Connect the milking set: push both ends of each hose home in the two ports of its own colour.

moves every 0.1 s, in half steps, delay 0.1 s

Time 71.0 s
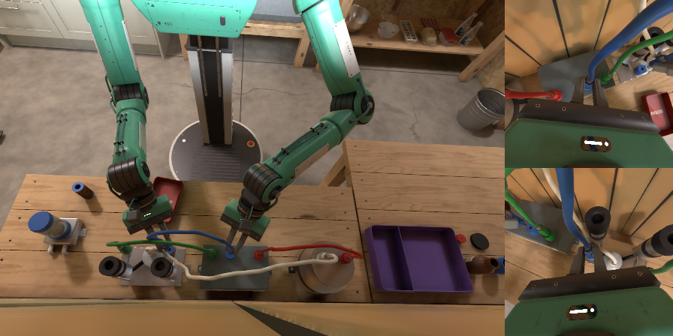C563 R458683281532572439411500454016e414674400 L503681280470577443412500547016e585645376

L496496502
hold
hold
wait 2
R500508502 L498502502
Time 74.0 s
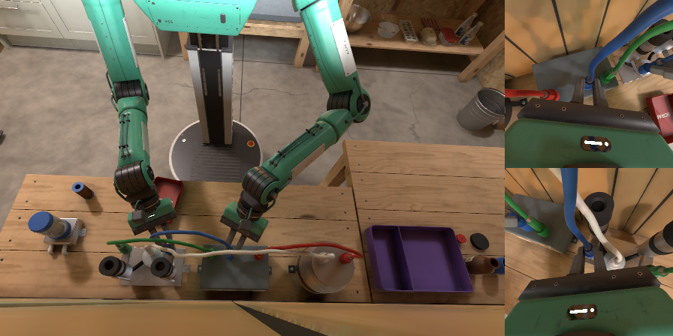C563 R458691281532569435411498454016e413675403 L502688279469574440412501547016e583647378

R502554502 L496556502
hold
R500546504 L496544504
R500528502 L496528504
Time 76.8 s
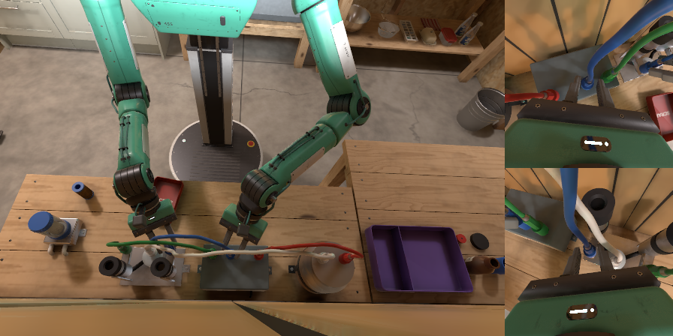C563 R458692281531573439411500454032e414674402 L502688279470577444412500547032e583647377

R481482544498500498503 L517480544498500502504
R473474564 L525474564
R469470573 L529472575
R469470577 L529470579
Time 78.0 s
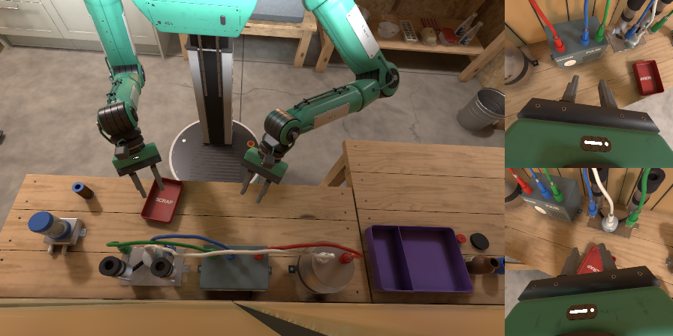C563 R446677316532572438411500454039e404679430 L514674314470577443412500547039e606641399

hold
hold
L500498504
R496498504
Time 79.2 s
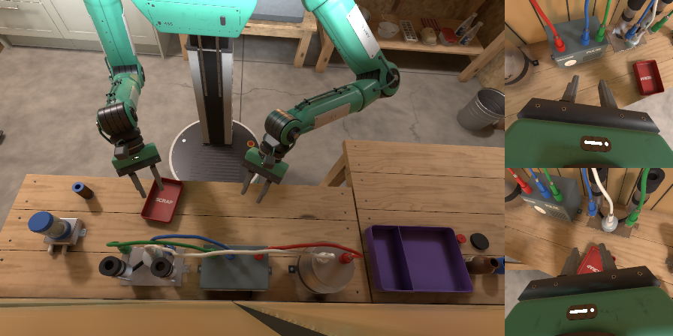C563 R445677316532572439411500454039e403680431 L515674314470577443412500547039e606640399

hold
hold
hold
hold
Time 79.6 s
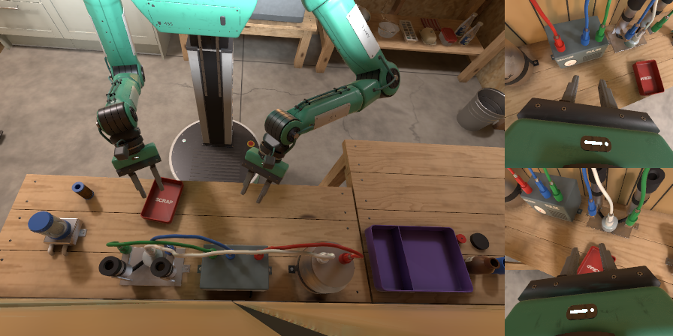C563 R445678316532572439411500454039e403680431 L515674314470577443412500547039e606640399

done
